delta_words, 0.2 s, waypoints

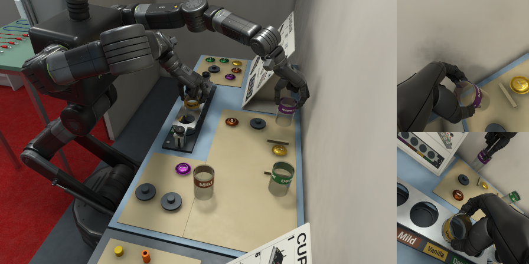R -23 564 849, 1 100 2, 97 0 -24, 48, tips 14 13 124, 23 77 125, 6 77 125, -10 43 55, -22 42 50. L 298 536 780, 0 100 0, -97 0 24, 48, tips 15 -15 124, 25 -78 125, 6 -79 125, -10 -41 58, -21 -40 53. Base. Camera 660, 0 65 76, 100 0 0

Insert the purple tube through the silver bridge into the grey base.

R left 1 up 1 away 1 close 15t505546485i498475494m500477493r500499501l500500500 L left 1 up 1 away 1 close 14t505455484i497525494m500523492r500499498l500499498 B500500500
